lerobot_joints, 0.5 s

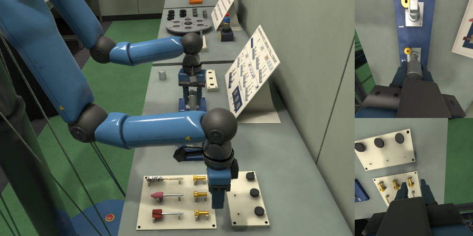R joints 30 10 93 0 -104 -15, 443 -426 118, 0 0 -100, -26 -97 0, 36. L joints -23 20 81 0 -101 88, 516 27 123, 0 0 -100, 91 -42 0, 38. Torso joints 837. Base. Camera 257 -886 707, 17 80 -57, 97 -24 -5
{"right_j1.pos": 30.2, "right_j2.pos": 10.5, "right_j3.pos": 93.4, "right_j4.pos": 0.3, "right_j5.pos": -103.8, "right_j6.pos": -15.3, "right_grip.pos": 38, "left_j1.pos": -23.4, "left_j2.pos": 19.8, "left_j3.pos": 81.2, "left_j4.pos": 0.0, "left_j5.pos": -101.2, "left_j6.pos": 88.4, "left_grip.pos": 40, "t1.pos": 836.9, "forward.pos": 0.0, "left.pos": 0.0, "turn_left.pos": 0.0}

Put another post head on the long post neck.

{"right_j1.pos": 30.2, "right_j2.pos": 10.5, "right_j3.pos": 93.3, "right_j4.pos": 0.3, "right_j5.pos": -103.8, "right_j6.pos": -15.3, "right_grip.pos": 38, "left_j1.pos": -23.5, "left_j2.pos": 19.7, "left_j3.pos": 81.1, "left_j4.pos": -0.1, "left_j5.pos": -100.9, "left_j6.pos": 88.5, "left_grip.pos": 68, "t1.pos": 836.7, "forward.pos": 0.0, "left.pos": 0.0, "turn_left.pos": 0.0}
